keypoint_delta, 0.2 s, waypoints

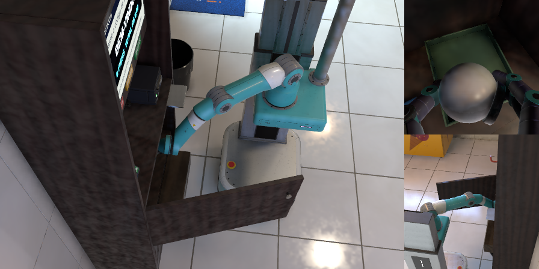R -224 1571 984, -58 71 40, 53 -4 85, 55, tips 0 -37 122, 10 29 123, -10 36 123. Camera 2234, 2 83 56, 100 -2 0

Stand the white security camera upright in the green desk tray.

R480511517511505503496510478t500527494i500485497m500474495
